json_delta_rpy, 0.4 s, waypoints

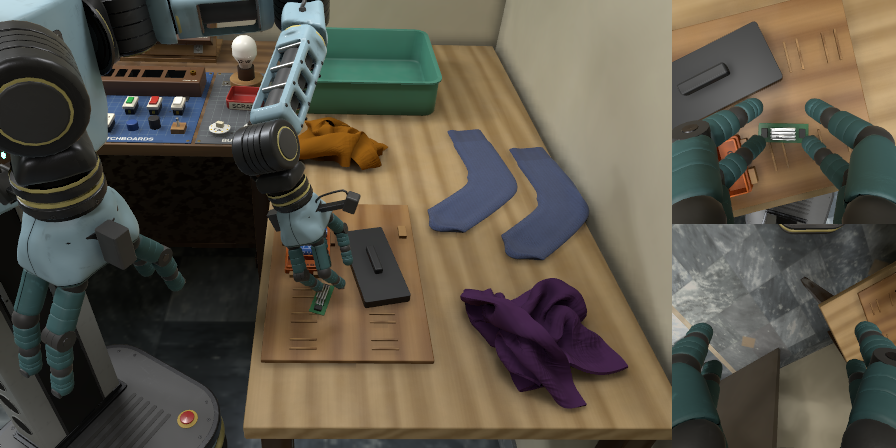R 446 -164 294, 0 0 -100, 0 100 0, 112, tips 19 -66 131, 19 66 131, -19 66 131, -19 -66 131. L 483 177 78, 41 11 -91, 27 -96 0, 33, tips 19 25 131, 19 -25 131, -19 -24 131, -19 24 131. Base. Camera 775 -356 691, -36 67 -65, 87 50 3

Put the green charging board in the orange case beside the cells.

{"right": {"position": {"x": -0.1, "y": 0.0, "z": -0.2}}, "left": {"position": {"x": 2.0, "y": 2.4, "z": -36.9}, "rotation": {"roll": 0.3, "pitch": -0.3, "yaw": 0.0}, "thumb": {"thumb_x": 0.0, "thumb_y": 0.4, "thumb_z": -0.1}, "index": {"index_x": 0.0, "index_y": -0.1, "index_z": -0.1}, "middle": {"middle_x": 0.0, "middle_y": -0.1, "middle_z": -0.1}, "ring": {"ring_x": 0.0, "ring_y": 0.1, "ring_z": -0.1}}}
